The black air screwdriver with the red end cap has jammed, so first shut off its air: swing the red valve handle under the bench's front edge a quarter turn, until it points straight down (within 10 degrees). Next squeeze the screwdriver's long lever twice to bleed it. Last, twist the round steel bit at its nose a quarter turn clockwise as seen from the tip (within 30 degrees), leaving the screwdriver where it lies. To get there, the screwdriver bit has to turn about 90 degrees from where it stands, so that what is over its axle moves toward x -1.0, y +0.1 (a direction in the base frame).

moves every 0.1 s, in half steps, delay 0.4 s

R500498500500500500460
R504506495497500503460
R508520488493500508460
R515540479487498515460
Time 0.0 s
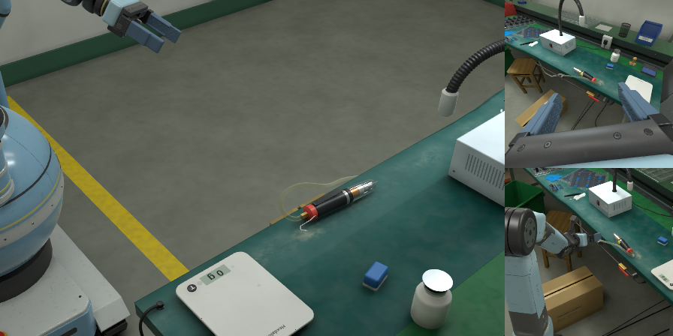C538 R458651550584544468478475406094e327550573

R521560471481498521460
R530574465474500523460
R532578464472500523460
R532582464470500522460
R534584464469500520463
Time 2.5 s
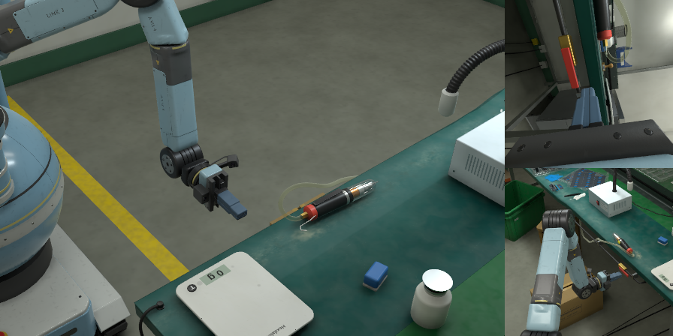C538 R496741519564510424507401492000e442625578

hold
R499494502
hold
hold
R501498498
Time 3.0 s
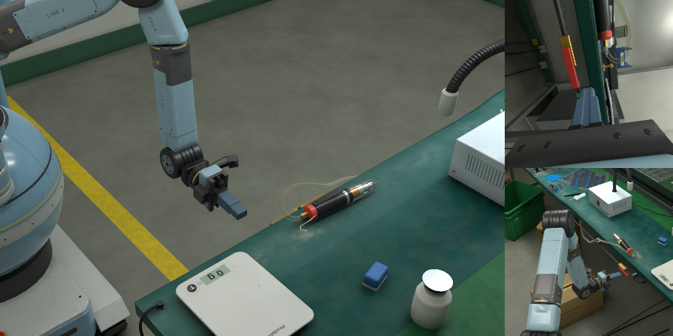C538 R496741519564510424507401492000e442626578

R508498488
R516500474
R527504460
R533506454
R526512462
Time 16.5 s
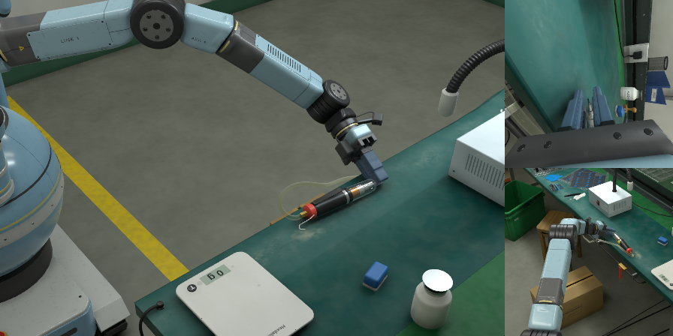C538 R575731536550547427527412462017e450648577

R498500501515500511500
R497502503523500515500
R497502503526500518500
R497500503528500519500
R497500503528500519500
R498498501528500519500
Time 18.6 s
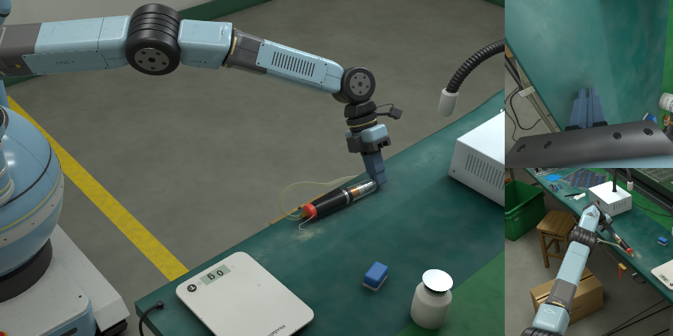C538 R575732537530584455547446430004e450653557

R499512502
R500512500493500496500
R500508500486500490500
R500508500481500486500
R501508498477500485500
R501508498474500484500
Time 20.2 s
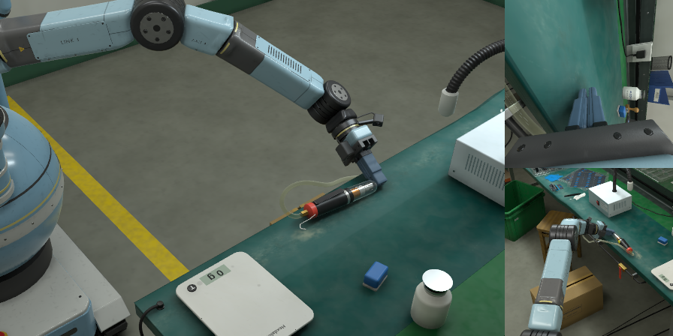C538 R575732536549548427527412461004e450649577

R498496499500500500500
hold
hold
hold
R498500499506500506500
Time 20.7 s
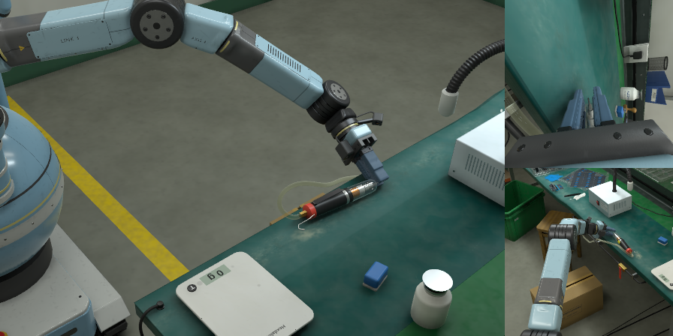C538 R575731536550547427526412461018e450648577

R498500501515500511500
R498502501523500515500
R498500501526500518500
R497500503528500519500
R499500504528500519500
R499498502526500518500
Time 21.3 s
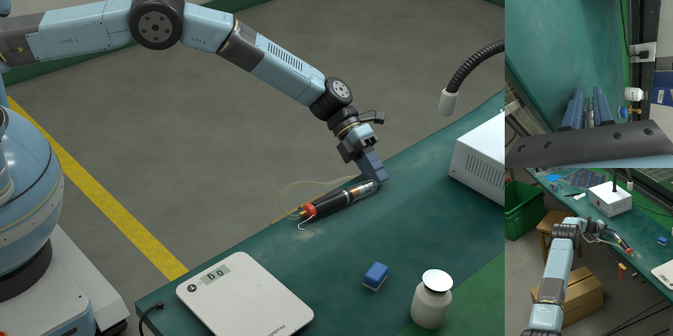C538 R575731536548552430530415457018e449647574

R499498502526500516500
R499498502523500513500
R500496500517500512500
hold
R498498499
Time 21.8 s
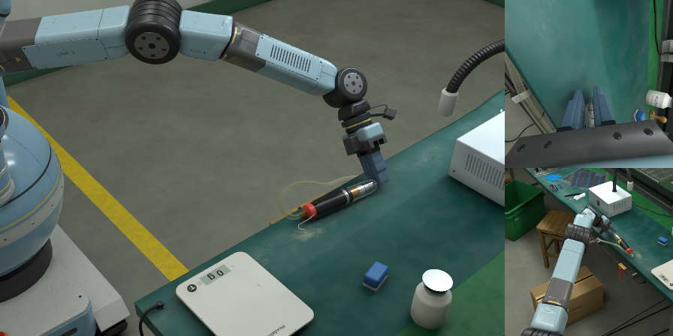C538 R575732537536577447544436437018e449649562

R499494502500500500500
R499496502500500500482
hold
hold
hold
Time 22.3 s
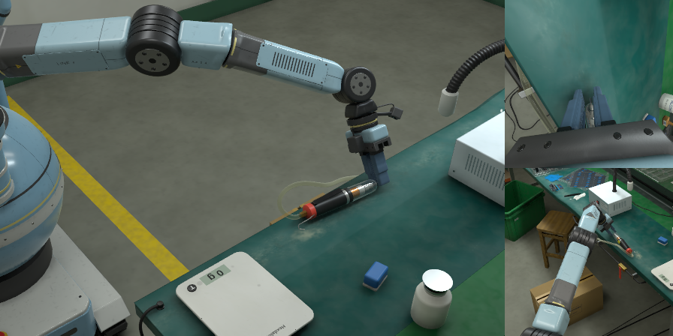C538 R575732537530584455548446431018e450654558

R500496500
hold
hold
hold
R498504501
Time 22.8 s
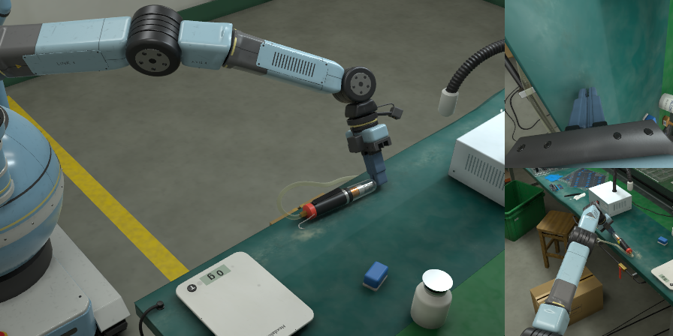C538 R575732537530584455548446431004e450654558

R498510499499500498500
R498510499492500493500
R499506498483500488500
R499506498476500484500
R499508498472502481500e501484551
R499508498470502480500
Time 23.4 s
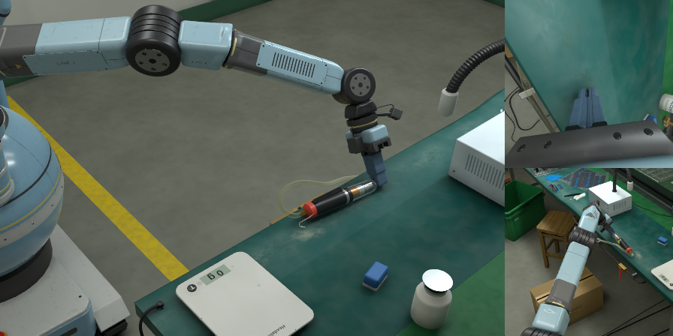C538 R575732537531584455548446431004e450653558

R499508498470500480500
R499508498474500482500
R498506499481500486500
R498500499490500493500
R498492499498502499514
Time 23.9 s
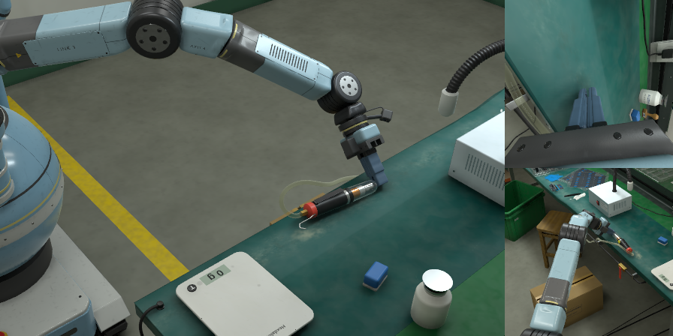C538 R576732536543565437537424446004e450648568

R499490498
R498494499500500500500
hold
hold
hold
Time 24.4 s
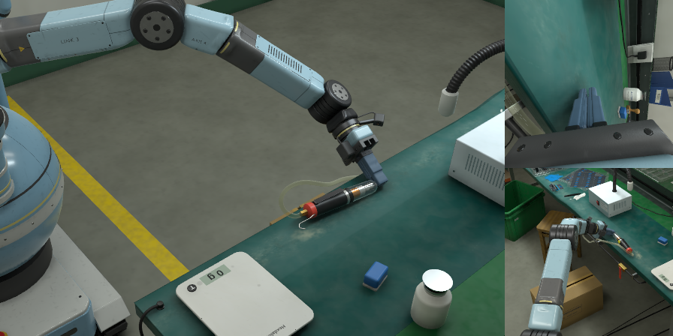C538 R576732536549550428528413459004e450648576

R491490514500500500507
R481480528502500501529
R473460542503500503500
R467446546506500506540
R463432551512500508540
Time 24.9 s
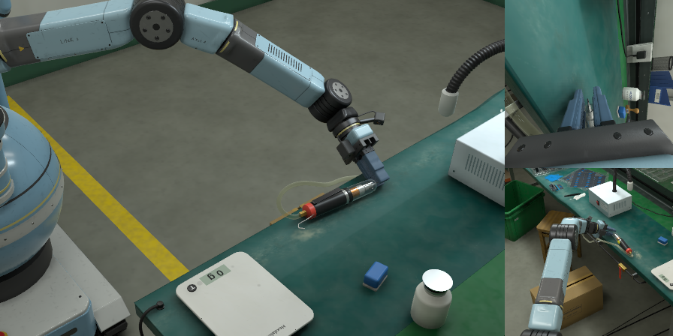C538 R576731536549550428528413459017e450648576

R464430550514500509540
R472442537512500508540
R482462526508502507500
R492480512
R498490506501500502500
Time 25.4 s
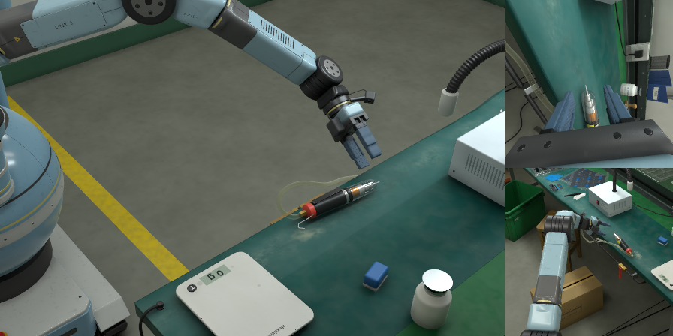C538 R568721547547555431531417455054e445632579

hold
hold
R499498502
hold
hold
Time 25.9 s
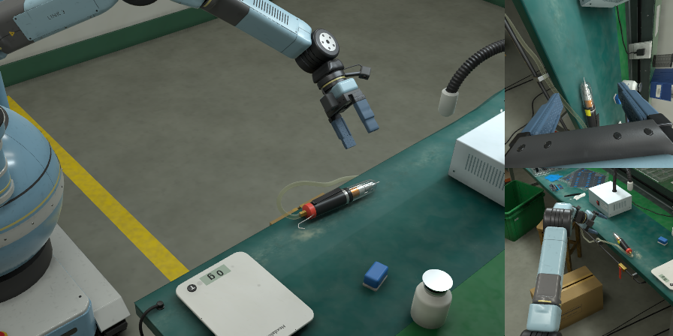C538 R564712553544562435535421449094e441623577

hold
hold
hold
hold
hold
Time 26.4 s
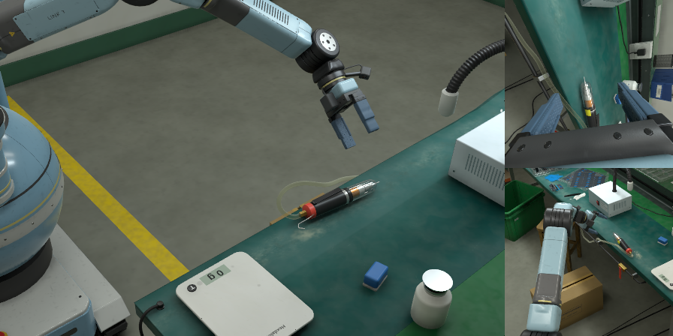C538 R564712553544562435535421449094e441623577

hold
hold
hold
hold
hold
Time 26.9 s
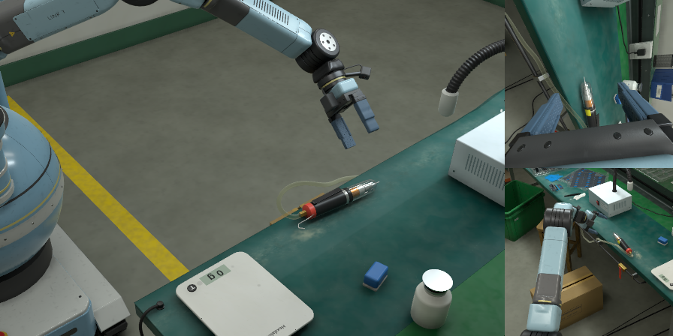C538 R564712553544562435535421449094e441623577

done
